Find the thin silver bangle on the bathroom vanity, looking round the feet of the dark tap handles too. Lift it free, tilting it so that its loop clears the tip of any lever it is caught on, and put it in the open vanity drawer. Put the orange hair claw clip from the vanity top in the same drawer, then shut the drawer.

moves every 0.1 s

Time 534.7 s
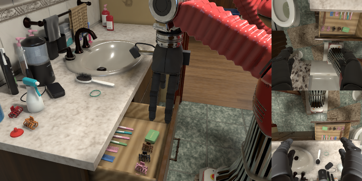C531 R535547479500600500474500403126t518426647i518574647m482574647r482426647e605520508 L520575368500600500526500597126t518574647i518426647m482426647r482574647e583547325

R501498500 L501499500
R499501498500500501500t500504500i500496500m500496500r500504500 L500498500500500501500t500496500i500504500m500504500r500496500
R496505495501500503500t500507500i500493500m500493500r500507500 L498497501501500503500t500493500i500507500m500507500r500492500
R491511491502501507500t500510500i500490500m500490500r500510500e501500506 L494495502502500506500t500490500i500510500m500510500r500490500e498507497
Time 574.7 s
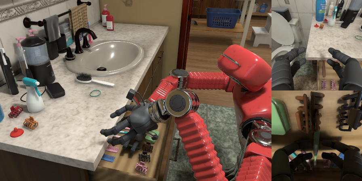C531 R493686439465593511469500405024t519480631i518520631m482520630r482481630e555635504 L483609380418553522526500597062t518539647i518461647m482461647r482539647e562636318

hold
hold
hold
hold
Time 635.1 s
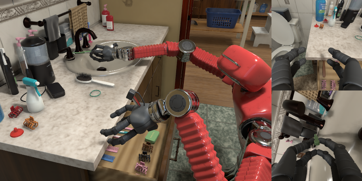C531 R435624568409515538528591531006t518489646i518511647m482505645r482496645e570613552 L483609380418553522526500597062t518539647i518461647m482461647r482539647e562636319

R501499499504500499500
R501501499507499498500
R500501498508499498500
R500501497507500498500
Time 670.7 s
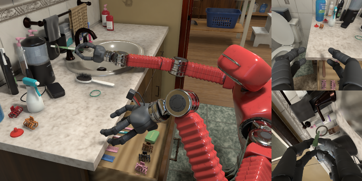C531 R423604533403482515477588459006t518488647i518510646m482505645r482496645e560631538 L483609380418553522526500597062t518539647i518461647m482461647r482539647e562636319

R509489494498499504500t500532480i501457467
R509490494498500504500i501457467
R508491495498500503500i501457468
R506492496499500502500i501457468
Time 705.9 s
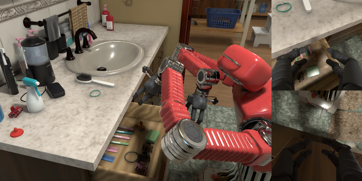C531 R565666461479598498509500400027t518478646i518521646m482521646r482479646e565614542 L509635466456580540565498576056t518536646i518464647m482464646r482536647e535607364

L503458473e514486482
L503462465e515492475
L502467459500499500500e516497470
L501470456500497500500e516500471
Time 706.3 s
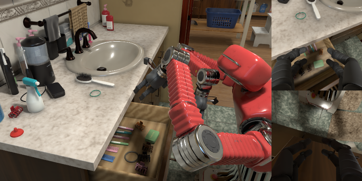C531 R565666461479598498509500400027t518478646i518521646m482521646r482479646e565614542 L510619451455580540565498576056t518536646i518464647m482464646r482536647e541603353

L499474453500494501500e511508475
L496479452500491501500
L494483450500488501500
L493485451500486502500
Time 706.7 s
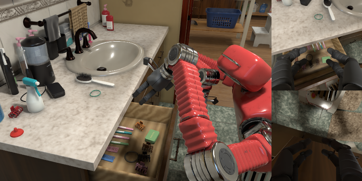C531 R565666461479598498509500400027t518478646i518521646m482521646r482479646e565614542 L508611430449579534553498585056t518536646i518464647m482464646r482536647e547606342

L493487455500487502500
L494490462499489502500
L495492472499492501500
L497494482500494501500
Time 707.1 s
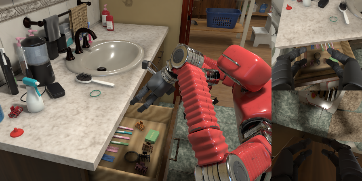C531 R565666461479598498509500400027t518478646i518521646m482521646r482479646e565614542 L505608415443578526540499591056t518536646i518464647m482464646r482536647e552608335

L499496491
hold
hold
hold
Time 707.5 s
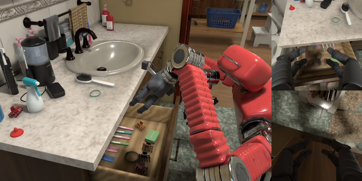C531 R565666461479598499509500400027t518478646i518521646m482521646r482479646e565614542 L505607413442578525539500592056t518536646i518464647m482464646r482536647e553609334

R498499500
R496499501
R492499502500500501500
R489499503
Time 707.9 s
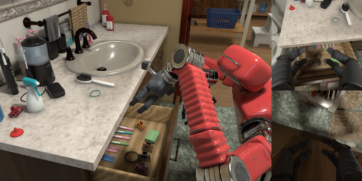C531 R562666461479598498509500400027t518478646i518521646m482521646r482479646e565614543 L505607413442578525539500592056t518536646i518464647m482464646r482536647e553609334

R484499504500501502500
R480499505500501503500
R477499506500501505500e503501507 L501499500
R474499506500502507500e503500506
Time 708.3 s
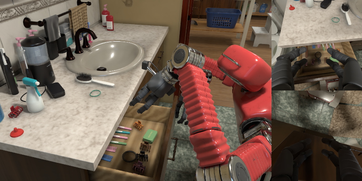C531 R554666463474596499507501400027t518478646i518521646m482521646r482480646e566615545 L505607413442578525539500592056t518536646i518464647m482464646r482536647e553609334

R469500506499503509500e503501506
R467500506499504510500
R466500507500504511500
R465500507500505512500
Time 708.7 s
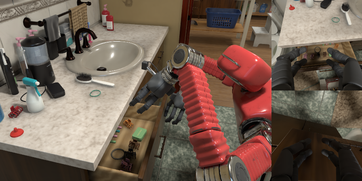C531 R540667466460592500501501400027t518478646i518521646m482521646r482479646e567616547 L505607413442578525539500592056t518536646i518464647m482464646r482536647e553609334

R465500506500506514500
R464500507501506515500r500499500
R465501507501506514500r500499501
R465500507501507513500e498501497
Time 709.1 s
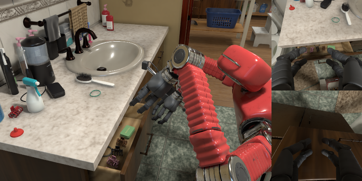C531 R526668469445583505492501400027t518478646i518521646m482521646r482479646e566618547 L505607413442578525539500592056t518536646i518464647m482464646r482536647e553609334

R466500506502507512500e497499494
R466500506502507512500r500498501e496501492
R469501506501506510500e496504494
R470500506501505509500
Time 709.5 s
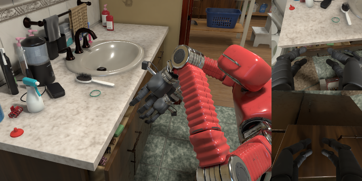C531 R510668472432572514481500402027t518478646i518521646m482521646r482479647e565618544 L505607413442578525539500592056t518536646i518464647m482464646r482536647e553609334

R473500505501505507500
R476499505501504506500
R481498505501503504500
R486498504501502502500
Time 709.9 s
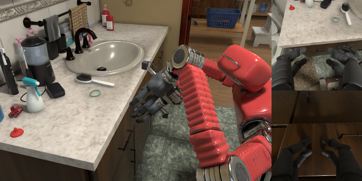C531 R500669474428566519475500403027t518478646i518521646m482521646r482479647e563620542 L505607413442578525539500592056t518536646i518464647m482464646r482536647e553609334

R490498503501501501500
R494499502
R497499501500500501500
hold
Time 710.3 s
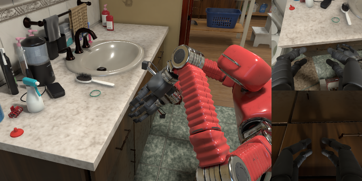C531 R498669474427565520474500404027t518478646i518521646m482521646r482479647e563620541 L505607413442578525539500592056t518536646i518464647m482464646r482536647e553609334

hold
hold
R498498501
R496498501
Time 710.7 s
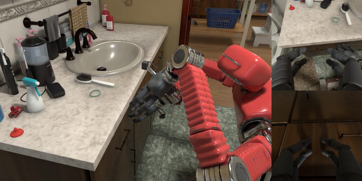C531 R497669475427565520474500403027t518478646i518521646m482521646r482479647e563620541 L505607413442578525539500592056t518536646i518464647m482464646r482536647e553609334

R494498502
R494498502
R494499502
R495499502
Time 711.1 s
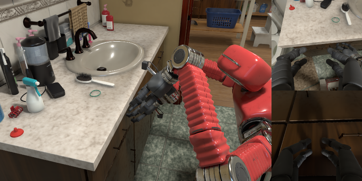C531 R495669475427565520474500404027t518478646i518521646m482521646r482479647e563621541 L505607413442578525539500592056t518536646i518464647m482464646r482536647e553609334

R495498502
R494498502
R492498502r500498501e500498499
R501499500m500501501e500500500
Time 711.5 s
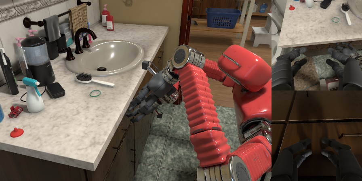C531 R494669475427565520474500404027t518478646i518521646m482521646r482478646e563621541 L505607413442578525539500592056t518536646i518464647m482464646r482536647e553609334

hold
hold
R500498500
hold
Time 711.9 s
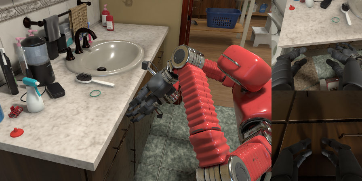C531 R494669475427565520474500403027t518478646i518521646m482521647r482477647e563621541 L505607413442578525539500592056t518536646i518464647m482464646r482536647e553609334

Rr500500501
R503497500
R510495498r500501500
R520493494
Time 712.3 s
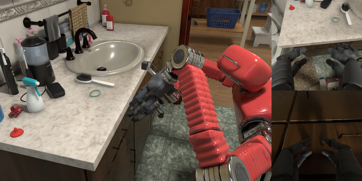C531 R497668475427565520474500403027t518478646i518521646m482522647r482478647e563621541 L505607414442578525539500592056t518536646i518464647m482464646r482536647e553609334

R531489491
R538487490
R540487489
R535488490e501488492
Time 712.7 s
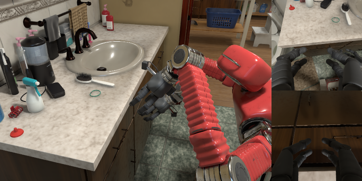C531 R512663471427565519474500403027t518478646i518521646m482522647r482478647e564617541 L505607413442578525539500592056t518536646i518464647m482464646r482536647e553609334

R526491492
R517494495
R508497498
hold
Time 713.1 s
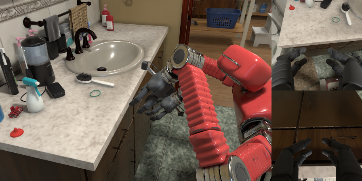C531 R518661469427565520474500403027t518478646i518521646m482522647r482478647e564614539 L505607413442578525539500592056t518536646i518464647m482464646r482536647e553609334

hold
hold
hold
hold
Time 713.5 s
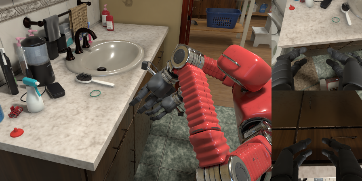C531 R518661469427565520474500403027t518478646i518521646m482522647r482478647e564614539 L505607413442578525539500592056t518536646i518464647m482464646r482536647e553609334

hold
hold
hold
hold
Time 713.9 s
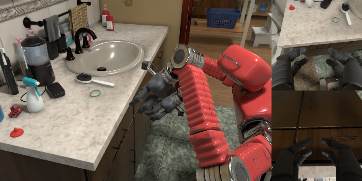C531 R518661469427565520474500403027t518478646i518521646m482522647r482478647e564614539 L505607413442578525539500592056t518536646i518464647m482464646r482536647e553609334

hold
hold
hold
hold
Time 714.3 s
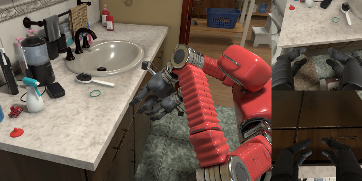C531 R518661469427565520474500403027t518478646i518521646m482522647r482478647e564614539 L505607413442578525539500592056t518536646i518464647m482464646r482536647e553609334

hold
hold
hold
hold
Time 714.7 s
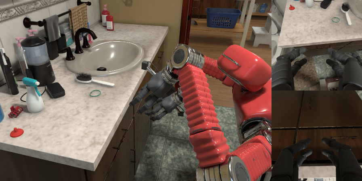C531 R518661469427565520474500403027t518478646i518521646m482522647r482478647e564614539 L505607413442578525539500592056t518536646i518464647m482464646r482536647e553609334

done
